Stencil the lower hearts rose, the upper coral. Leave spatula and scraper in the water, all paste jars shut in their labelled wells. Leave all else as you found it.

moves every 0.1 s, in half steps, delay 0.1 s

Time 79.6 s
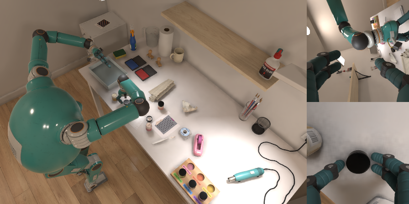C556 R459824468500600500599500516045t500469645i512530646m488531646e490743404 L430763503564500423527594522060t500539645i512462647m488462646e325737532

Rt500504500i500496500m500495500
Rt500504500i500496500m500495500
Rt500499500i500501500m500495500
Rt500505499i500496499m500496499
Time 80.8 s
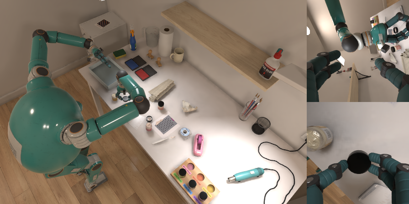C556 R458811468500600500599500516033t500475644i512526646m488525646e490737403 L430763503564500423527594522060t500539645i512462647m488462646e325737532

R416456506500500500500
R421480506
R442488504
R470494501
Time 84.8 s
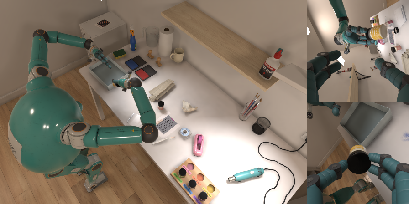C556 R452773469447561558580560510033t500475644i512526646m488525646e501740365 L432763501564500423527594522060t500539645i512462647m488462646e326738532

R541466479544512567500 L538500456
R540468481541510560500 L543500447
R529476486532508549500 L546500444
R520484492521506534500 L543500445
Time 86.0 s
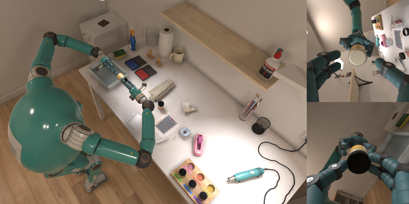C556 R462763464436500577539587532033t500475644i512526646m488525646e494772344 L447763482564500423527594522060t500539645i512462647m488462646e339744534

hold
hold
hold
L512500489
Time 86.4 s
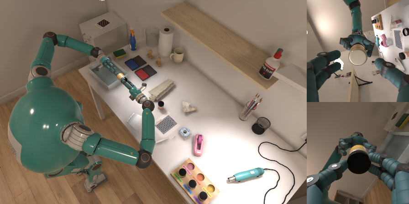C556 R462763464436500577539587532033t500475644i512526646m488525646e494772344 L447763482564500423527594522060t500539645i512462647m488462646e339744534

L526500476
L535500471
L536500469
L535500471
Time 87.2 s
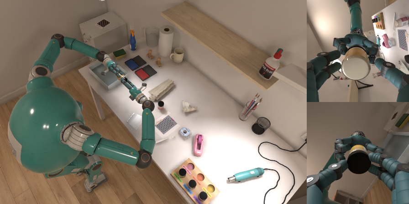C556 R462763464436500577539587532033t500475644i512526646m488525646e494772344 L458763473564500423527594522060t500539645i512462647m488462646e350747534

hold
Lt500496500i500504500m500504500
Lt500495500i500505500
Li500505500m500505500
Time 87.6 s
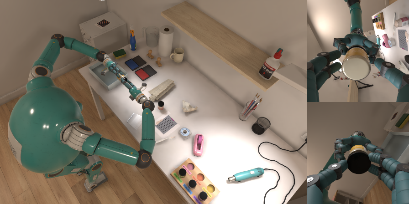C556 R462763464436500577539587532033t500475644i512526646m488525646e494772344 L458763473564500423527594522056t500537645i512464647m488464646e350747534

Lt500495500i500505500m500504500
Lt500495500i500505500m500504500
Li500505500m500504500
Lt500496500i500505500m500504500
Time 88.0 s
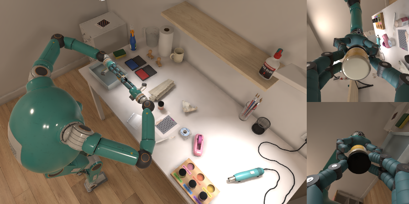C556 R462763464436500577539587532033t500475644i512526646m488525646e494772344 L458763473564500423527594522045t500531645i512469647m488469646e350747534

Lt500496500i500505500m500504500
Lt500496500i500505500m500504500
Lt500496500i500501500m500504500
Lt500496500m500504500
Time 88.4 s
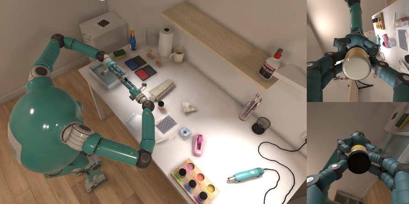C556 R462763464436500577539587532033t500475644i512526646m488525646e494772344 L458763473564500423527594522036t500527645i512474647m488473646e350747534

Lt500496500m500504500
Lt500501500m500504500
Lt500499500i500502499m500499500
Lt500488496i500511497m500508498
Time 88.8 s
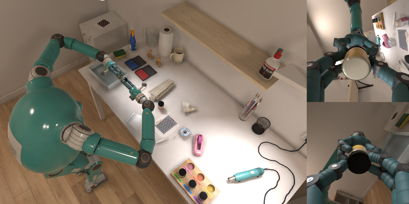C556 R462763464436500577539587532033t500475644i512526646m488525646e494772344 L458763473564500423527594522034t500525645i512473647m488476646e350747534

Lt500475490i500520494m500518494
Lt500469485i500526491m500525491
Rt500529487m500474490
Lt500470485i500526490m500524490
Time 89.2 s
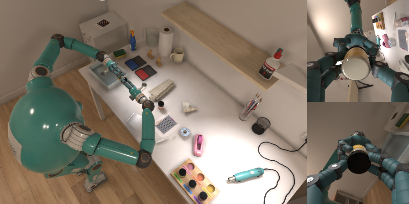C556 R462763464436500577539587532033t500475644i512526646m488525646e494772344 L458763473564500423527594522028t500522644i512475646m488478646e350747534

hold
hold
R500498500475500529500 L502500501525500471500e500504500
R500498500451500561500 L502500501551500440500
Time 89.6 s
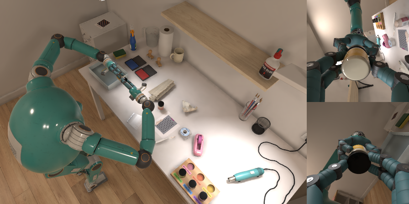C556 R462763464436500577536588530033t500475644i512526646m488524646e494772344 L458763473564500423529593524028t500522644i512475646m488478646e350747534

R502496501440500573500 L502500501560500427500
R502498501440500573500 L502500501560500427500
R502496501440502573500e510458500 L503500502560500427500
R500496500442502574500 L502500501560500427500
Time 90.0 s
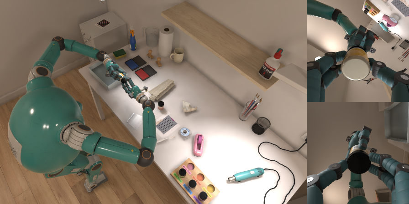C556 R462763465436500577484598487033t500475644i512526646m488525646e496765344 L458762473563500423568547556028t500522644i512475646m488478646e349752534

R500496500443500572500 L502502501558500426500
R499498502442500574500e508462503 L502502501558498426500
R499496502440500573500 L502502501560498427500
R499496502440500573500 L502500501560498427500e499526494
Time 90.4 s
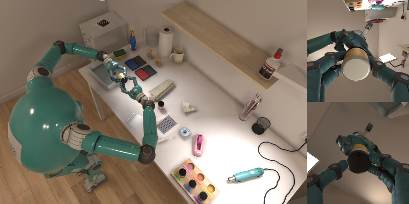C556 R463763465437500577438560449033t500475644i512526646m488524646e498757344 L458762473563499423575478562028t500522644i512475646m488478646e348760532

R499498502443500572500 L502502501559498429500
R497498501444500571500 L502502501558498430500
R497498501457500555500 L502502501545500446500
R496498499472500537500 L502502501530500463500
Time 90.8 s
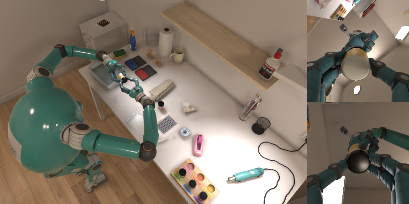C556 R463762465437500578422498437033t500475644i512525646m488524646e499750346 L458761473563500423548422540028t500522644i512475646m488478646e348767531

R497498498478498529500 L502502501524498473500
R497498498478498529500 L502502501524498473500
R496498499478498529500 L502502501524500473500
R496498499479498527500t500532486m500476491 L502502501523500474500
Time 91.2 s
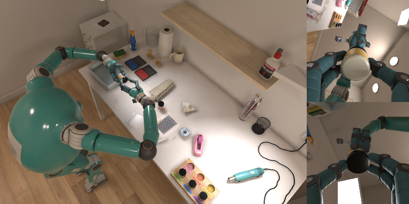C556 R463763466437500578426470440033t500474644i512525646m488524646e499748346 L458761473564500423530408525028t500522644i512475646m488478645e348770530

R496500499485498519500 L502500501515500481500
R494502498
hold
Rt500531486m500484494
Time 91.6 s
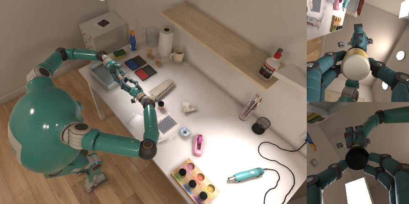C556 R463762466437500578429458443030t500475644i512526646m488517644e499746346 L458762473563500422521404517028t500521644i512475646m488478645e348773529

L504496501
hold
hold
hold
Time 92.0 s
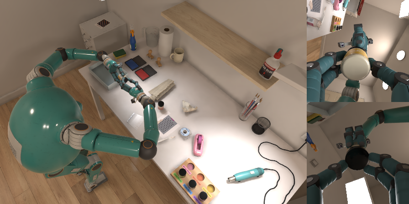C556 R463762466437500578429458443029t500475644i512526646m488517644e499746346 L458762472563500422521404516028t500521644i512475646m488478645e348773529

hold
Lt500473487i500523492m500521493
Lt500488495i500511497m500508498
Lt500508501i500495500m500491501
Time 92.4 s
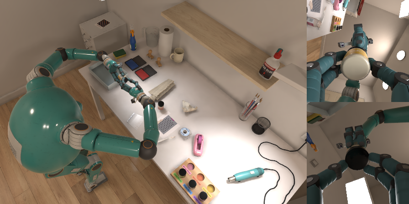C556 R463762466437500578429458443029t500475644i512526646m488517644e499746346 L458762472563500422521404516028t500522644i512475646m488478645e348773529

Lt500517501i500488500m500485501
Lt500519501i500487500m500484501
Ri500472489m500485494 Lt500513500m500488500
Lt500504500i500496500m500495500
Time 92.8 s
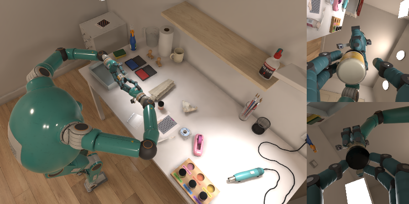C556 R463762465436500577430458443029t500476644i512527647m488517645e499746346 L459762473563500423520403516057t500538645i512463646m488463647e349773529

Lm500500499
L490500510i500501500m500502500
L474500531
R507500490 L460500548488500514500
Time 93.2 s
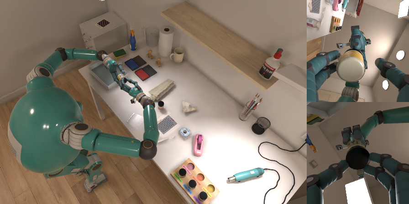C556 R463763465436500577430458442029t500476644i512527647m488517645e499746346 L457762474563500423520403516061t500539645i512462646m488461646e348773529

R523500467 L452502552466500542500
R543502437499500494500e487470448 L454502549448500566500
R562506414495496482500e481450439 L462500542436500580500
R577508402489492470500 L466502535431500583500
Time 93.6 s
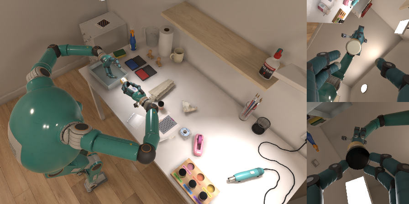C556 R468763458436502577429458443029t500476644i512527647m488517645e498743340 L449762484564500423545419537060t500539645i512462646m488462647e337767531

R581514400484490460500 L469500532429500585500e471444507
R583518400481488453500 L469500532429500585500e475442505
R583518400481488450500 L469502532431500586500
R583518400481488450500 L469504532431500586500
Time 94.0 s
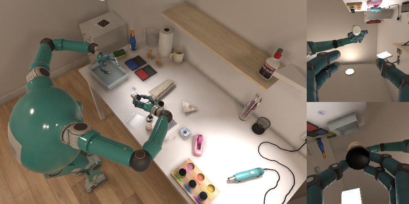C556 R487767434436532570423476441029t500476644i512527647m488517645e493732328 L440762492564500423577499564060t500539645i512462646m488462647e330755532

R583518400481488450500 L469502532429500585500
R583518400481488450500 L470500533431500583500
R583518400481486450500 L471502531436502580500
R583518400478482454500 L476502525445502566500
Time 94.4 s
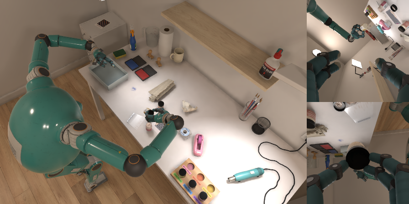C556 R506772412448562559423496436029t500476644i512527647m488517645e488726321 L434762499564500423553572544060t500539645i512462646m488462647e325746532

R582520401476478457500 L483500518460500548500
R581520403472476459500 L489500509477500530500
R583520404471474461500 L495500504491500513500
R583520404470472462500
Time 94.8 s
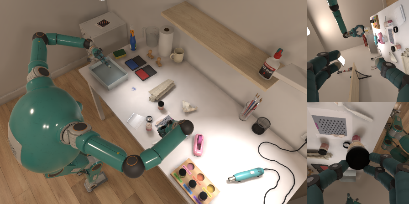C556 R524777390464585538435506424029t500476644i512527647m488517645e486725320 L430763503564500423526594522060t500539645i512462646m488462647e323743531

R582522401470472462500e503492509
R581520403473472462500e501494503
R580518405473474462500e498500496 L500500500
R571520415474476467500e498502496
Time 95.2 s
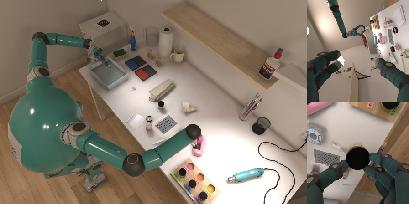C556 R542782368484598514454505411029t500476644i512527647m488517645e487724321 L430763503564500423526594522060t500539645i512462646m488462647e323743531

R556516436479482474500
R536510462486488481500
R517502482
hold
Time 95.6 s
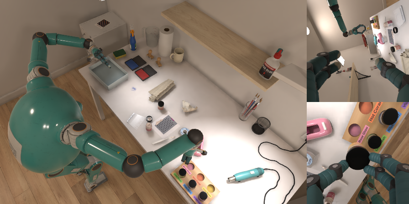C556 R552784356499600501464500407029t500476644i512527647m488517645e486725320 L430763503564500423526594522060t500539645i512462646m488462647e323742531

hold
hold
hold
hold
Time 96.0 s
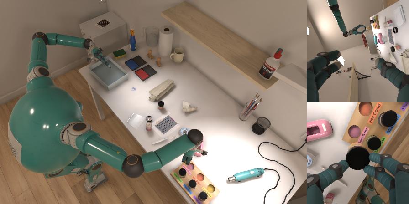C556 R553784355500600500465500406029t500476644i512527647m488517645e486725320 L430763503564500423526594522060t500539645i512462646m488462647e323742531

hold
B500499500
B500498500
B501497500
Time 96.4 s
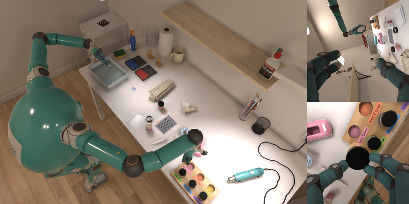C556 R553784355500600500465500406029t500476644i512527647m488517645e487725320 L430763503564500423526594522060t500539645i512462646m488462647e323742531

B501495500
B501494500
B501493500
B501492500
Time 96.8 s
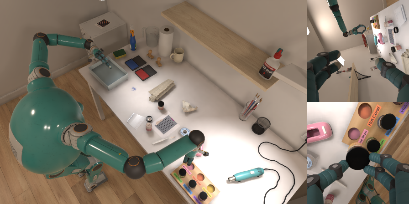C556 R555784354500600500465500406029t500476644i512527647m488517645e488725318 L432763501564500423526594522060t500539645i512462646m488462647e325742530

B501491500
B501490500
B501490500
B501490500
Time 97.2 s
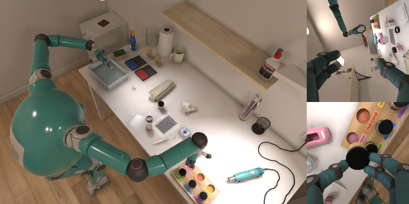C556 R558784351500600500465500406029t500476644i512527647m488517645e491725316 L435763498564500423526594522060t500539645i512462646m488462647e328742527

B502490500
B502490500
Rm500486495 B501490500
B501491501
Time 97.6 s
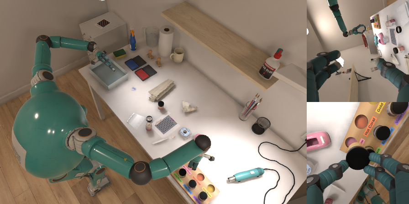C556 R561784348500600500465500406029t500476644i512527647m488517645e494725313 L438763495564500423526594522060t500539645i512462646m488462647e331742524

R498500499 B501492501
B501493500
B501494500
B501495500
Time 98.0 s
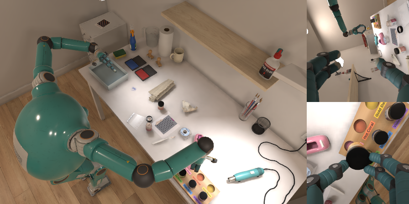C556 R564785346500600500465500406029t500476644i512527647m488517645e497725310 L441763493564500423526594522060t500539645i512462646m488462647e333742522

B500496500
hold
Rt500529487i500470488
B501499500
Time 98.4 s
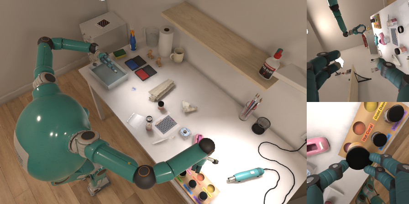C556 R565785345500600500465500406029t500476644i512527647m488517645e498725309 L442763492564500423526594522060t500539645i512462646m488462647e335742521

B501497500
B501496500
B500495500
B500493500
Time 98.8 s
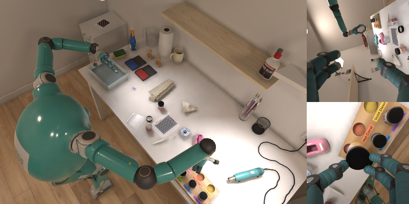C556 R566785344500600500465500406029t500476644i512527647m488517645e499725309 L443763491564500423526594522060t500539645i512462646m488462647e335742520

B501492500
B502491500
B502491500
B501490500
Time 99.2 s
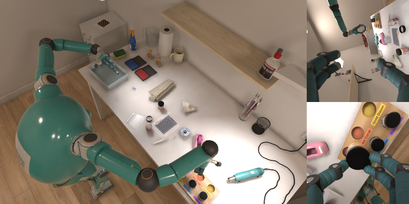C556 R568785342500600500465500406029t500476644i512527647m488517645e501725306 L445763489564500423526594522060t500539645i512462646m488462647e338742518

B501490500
B501490500
B501490500
B501491500
